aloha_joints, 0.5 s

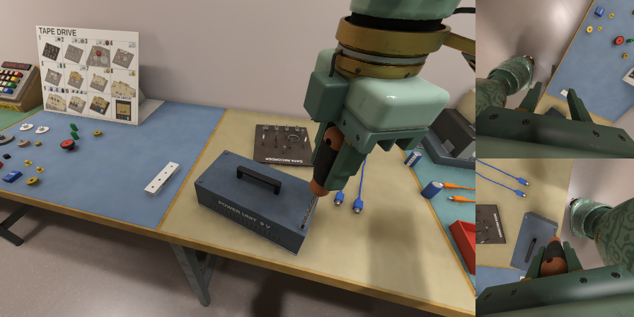R joints 125 33 -75 118 -108 130 128, 379 -111 1076, 0 0 -100, -99 -12 0, 33. L joints 147 64 -99 101 -129 153 -113, 438 361 1124, 0 0 -100, 100 0 0, 50. Torso joints 217. Base. Head 0 43. Camera 203 0 1255, 73 0 -68, 0 -100 0
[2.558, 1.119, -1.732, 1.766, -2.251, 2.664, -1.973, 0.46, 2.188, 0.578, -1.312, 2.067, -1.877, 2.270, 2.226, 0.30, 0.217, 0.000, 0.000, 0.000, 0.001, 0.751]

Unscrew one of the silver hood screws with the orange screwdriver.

[2.559, 1.118, -1.732, 1.765, -2.251, 2.665, -1.975, 0.46, 2.254, 0.592, -1.393, 2.070, -1.794, 2.171, 1.151, 0.00, 0.216, 0.000, 0.000, 0.000, 0.000, 0.752]
